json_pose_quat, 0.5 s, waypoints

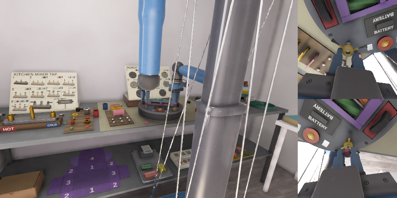R 321 -61 130, 1 -1 -100, 37 -93 1, 18. L 399 125 129, 0 0 -100, -81 -58 0, 25. Base. Camera -546 439 422, 90 -33 -28, -33 -94 4
{"right": {"position": [0.321, -0.061, 0.130], "rotation": [0.004, 0.982, 0.190, 0.002], "gripper": 0.018}, "left": {"position": [0.399, 0.125, 0.129], "rotation": [0.001, -0.889, 0.458, 0.000], "gripper": 0.025}, "base": [0.000, 0.000, 0.000]}

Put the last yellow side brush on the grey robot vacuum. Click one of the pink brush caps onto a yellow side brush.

{"right": {"gripper": 0.008}, "left": {"position": [0.398, 0.122, 0.116], "rotation": [0.001, -0.887, 0.462, 0.000], "gripper": 0.021}}
